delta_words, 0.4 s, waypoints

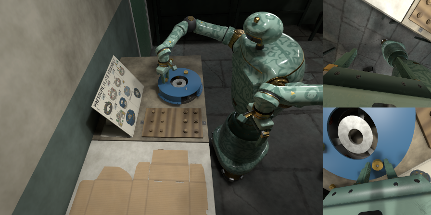R -45 840 970, 0 100 1, -53 1 -85, 38. L 315 705 456, 0 100 0, -14 0 99, 110. Base. Camera 925, -6 75 66, 100 8 0

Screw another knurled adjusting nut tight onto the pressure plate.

R right 0 ccw 28 L right 0 B500500500
